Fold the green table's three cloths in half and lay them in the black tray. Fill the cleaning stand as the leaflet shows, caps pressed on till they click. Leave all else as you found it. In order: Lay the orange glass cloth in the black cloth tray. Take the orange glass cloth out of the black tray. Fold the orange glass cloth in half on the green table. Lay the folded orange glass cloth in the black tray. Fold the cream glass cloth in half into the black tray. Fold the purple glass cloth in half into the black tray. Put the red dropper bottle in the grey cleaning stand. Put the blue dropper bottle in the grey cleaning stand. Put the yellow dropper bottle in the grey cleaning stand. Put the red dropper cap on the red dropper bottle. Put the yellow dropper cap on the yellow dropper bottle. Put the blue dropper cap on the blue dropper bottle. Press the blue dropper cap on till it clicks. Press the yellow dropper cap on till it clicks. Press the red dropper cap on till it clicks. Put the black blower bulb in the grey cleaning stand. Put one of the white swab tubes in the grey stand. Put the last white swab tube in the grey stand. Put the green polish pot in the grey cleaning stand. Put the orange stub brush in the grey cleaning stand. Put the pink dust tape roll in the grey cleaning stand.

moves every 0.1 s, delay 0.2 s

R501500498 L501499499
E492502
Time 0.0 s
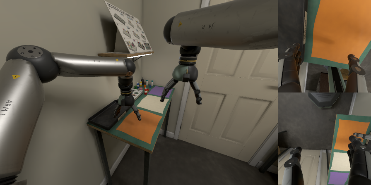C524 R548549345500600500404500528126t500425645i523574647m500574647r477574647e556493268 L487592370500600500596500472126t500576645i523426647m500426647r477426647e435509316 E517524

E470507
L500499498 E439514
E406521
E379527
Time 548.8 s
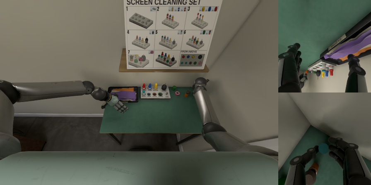C554 R635679382540586530559500419023t500478645i523518647m500518647r477518647e592620276 L467671348539589524447500585126t500575645i523426647m500426647r477426647e385566295 E500554

Rt500514494i500493497m500490497r500493497
Rt500512495i500495498m500491497
Rt500509497i500496499m500489496r500496499
Rt500506499i500499501m500487496
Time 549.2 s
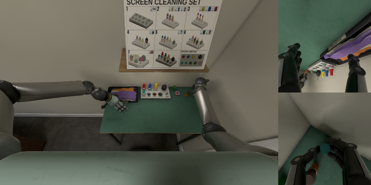C554 R635679382540586530559500419019t500483643i523513644m500519647r477513644e592620276 L467671348539589524447500585126t500575645i523426647m500426647r477426647e385566295 E500554

Rt500505499r500500501
Rt500505499m500488497
Rt500504499m500491497r500501501
Rt500502500i500502501m500492498r500502501
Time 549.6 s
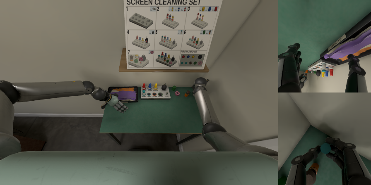C554 R635679382540586530559500419019t500483643i523511645m500519647r477511644e592620276 L467671348539589524447500585126t500575645i523426647m500426647r477426647e385566295 E500554

Rt500501500m500493498r500502501
Rt500500501i500503501r500503501
Rt500499500m500494498
R499496498i500503500m500495498e504498501
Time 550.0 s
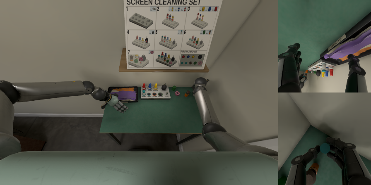C554 R635679382540586530559500419020t500481644i523513646m500519647r477512646e592620276 L467671348539589524447500585126t500575645i523426647m500426647r477426647e385566295 E500554

R498490497500499500500m500496499r500502501e505500498
R497487495
R497486495500499500500t500503499i500499500m500496499r500501500
R495485491500497500500t500505499m500495498r500499499
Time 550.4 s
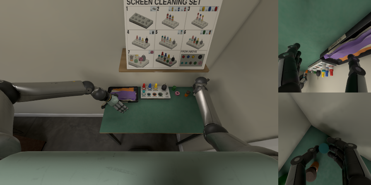C554 R634676382540586530560500420021t500479645i523515646m500518647r477515646e594620275 L467671348539589524447500585126t500575645i523426647m500426647r477426647e385566295 E500554

R491485482500494500500
R483486474500490500500
R475485471500487500500m500494498
R468488475499485500500t500503499m500495499
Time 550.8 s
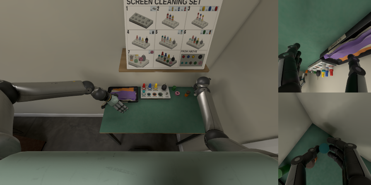C554 R631670376538586533565500424020t500480645i523515646m500518647r477514646e594623269 L467671348539589524447500585126t500575645i523426647m500426647r477426647e385566295 E500554

R464493483499483500500t500502499
R461497490500482500500i500501500r500501500
R458499492500482500500t500501500m500495499
R459498493500483500500
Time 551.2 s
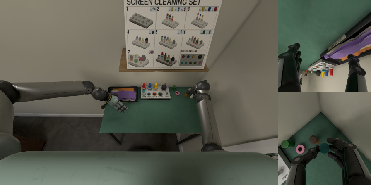C554 R617666367529586541581500442020t500480645i523514646m500518647r477514646e589630256 L467671349539589524447500585126t500575645i523426647m500426647r477426647e385566295 E500554

R460498493500483501500t500503499m500495498
R461499494500483501500e478505494
R461500496500483500500
R461500498500483500500i500499500r500499500
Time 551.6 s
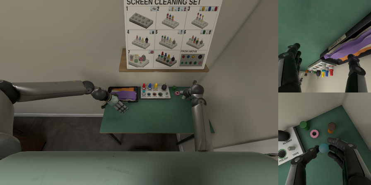C554 R598666364517586547594500466020t500479645i523515646m500517647r477515646e579634249 L467671348539589524447500585126t500575645i523426647m500426647r477426647e385566295 E500554

R460500499500482501500t500504499m500494498
R461500500500482501500
R460500502500483500500
R461500503500483500500
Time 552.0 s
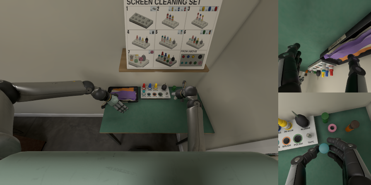C554 R580666364504586550600500492020t500480645i523515646m500518647r477514646e570635247 L467671348539589524447500585126t500575645i523426647m500426647r477426647e385566295 E500554

R461500503500482501500m500495499
R460500504500483501500t500503499
R460500505500483500500
R458500508500483500500t500502499e488495517
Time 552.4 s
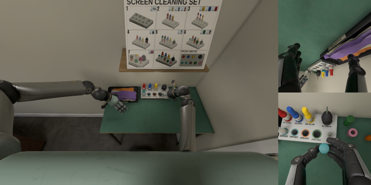C554 R562666365491586550598500518020t500480645i523514646m500518647r477514646e559635249 L467671348539589524447500585126t500575645i523426647m500426647r477426647e385566295 E500554

R458500512500484501500i500501500r500501500e491494521
R459501515500485501500e492493524
R463502517500486500500e494492525
R470501515500489500500t500504499i500499500r500499500e496493523
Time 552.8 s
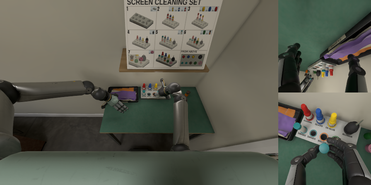C554 R543667370479586546591500542020t500480645i523515646m500518647r477514646e554633256 L467671348539589524447500585126t500575645i523426647m500426647r477426647e385566295 E500554

R478500511500492501500t500505499m500494498
R485501507500495501500
R491502505500497500500
R494503504500498500500t500504499
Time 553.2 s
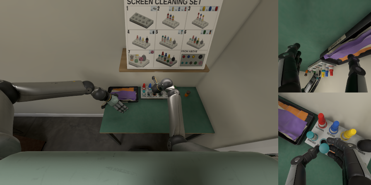C554 R531667376472587542583500556020t500480645i523514646m500518647r477514646e551630264 L467671348539589524447500585126t500575645i523426647m500426647r477426647e385566295 E500554

R495503504500498500500t500502499m500495498
R496502503500498500500i500501500r500501500
Rt500501500m500496499r500501501
Rm500496499
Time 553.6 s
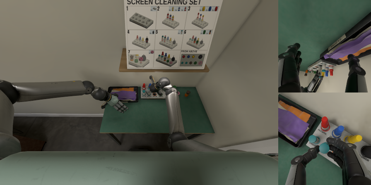C554 R527669378471587540581500559020t500480645i523514646m500518647r477514646e552629268 L467671348539589524447500585126t500575645i523426647m500426647r477426647e385566295 E500554

Rt500503499m500495498
hold
R501500499
Rm500496499
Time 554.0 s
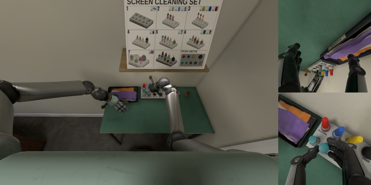C554 R527669379470587540581500559020t500479645i523515646m500517647r477515647e552629268 L467671348539589524447500585126t500575645i523426647m500426647r477426647e385566295 E500554

Rm500495499
R501500499500500501500
R502502500
R502502500
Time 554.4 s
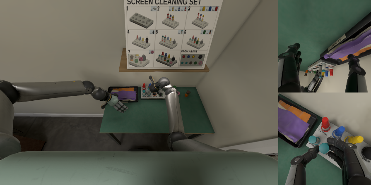C554 R527669379470587540581500559020t500480645i523515646m500518647r477515647e552629268 L467671348539589524447500585126t500575645i523426647m500426647r477426647e385566295 E500554

R502501499
hold
R501499499
hold
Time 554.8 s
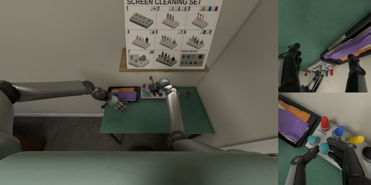C554 R527671379470587540581501559020t500480645i523515646m500518647r477515647e552629268 L467671348539589524447500585126t500575645i523426647m500426647r477426647e385566295 E500554

hold
R502499499
R502500499
R502501499
R501502499
R501503499
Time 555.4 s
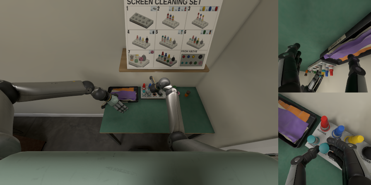C554 R528671379470587540581501559020t500480645i523515646m500518647r477515647e552629268 L467671348539589524447500585126t500575645i523426647m500426647r477426647e385566295 E500554

R501505499
R501506499
R501506499
R501505499
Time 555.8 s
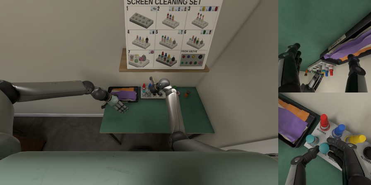C554 R528673379470587540581501559020t500480645i523515646m500518647r477515647e553629268 L467671348539589524447500585126t500575645i523426647m500426647r477426647e385566295 E500554

R501505499500500501500
R500505499
R500504499
R501502498
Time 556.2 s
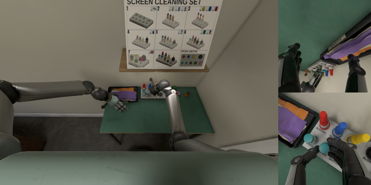C554 R528676379469586540581502559020t500480645i523515646m500518647r477515647e554629268 L467671348539589524447500585126t500575645i523426647m500426647r477426647e385566295 E500554

hold
R501500499
hold
Rt500502500m500496499
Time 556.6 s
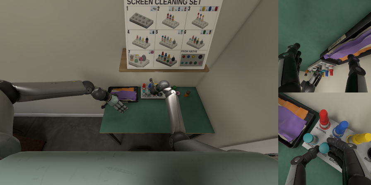C554 R528677379469586540581502559020t500480645i523515646m500518647r477515647e554629268 L467671348539589524447500585126t500575645i523426647m500426647r477426647e385566295 E500554

Rt500501500m500499500
Rt500499500m500501500
Ri500501500r500501500
Rt500499500i500502500m500501500r500502500
Rt500499500m500501500
Rt500497500i500504500m500503500r500504500
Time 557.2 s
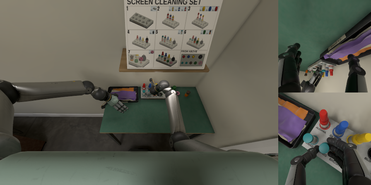C554 R528677379469586540581502559023t500478645i523515646m500519647r477515647e554629268 L467671348539589524447500585126t500575645i523426647m500426647r477426647e385566295 E500554

Rt500494500i500508500m500507500r500508500
Rm500506499r500508500
Rt500497500m500504499
Ri500503501
hold
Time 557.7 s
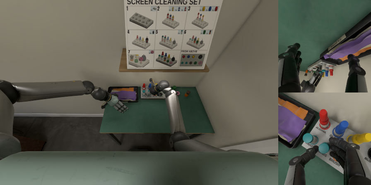C554 R528677379469586540581502559032t500474645i523522646m500524647r477522647e554629268 L467671348539589524447500585126t500575645i523426647m500426647r477426647e385566295 E500554

hold
hold
Re504498504
Re509498506
Rm500499500e512498507
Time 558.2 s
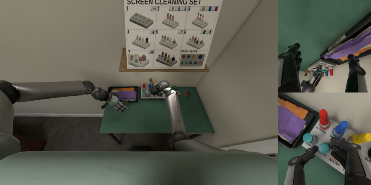C554 R528677379469586540581502559035t500473645i523525647m500526646r477525647e554629268 L467671348539589524447500585126t500575645i523426647m500426647r477426647e385566295 E500554

R501497498500500500500t500497500i500503500m500503500r500503500
R503492496t500495500i500505500m500504500r500505500e502499503
R505487493
R508483491
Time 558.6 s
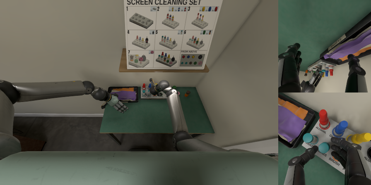C554 R528676379469587540581502559037t500472645i523526647m500526646r477526647e558629269 L467671348539589524447500585126t500575645i523426647m500426647r477426647e385566295 E500554

R509484490
R508488491m500501500
R511492493500501500500
R518494494500504500500
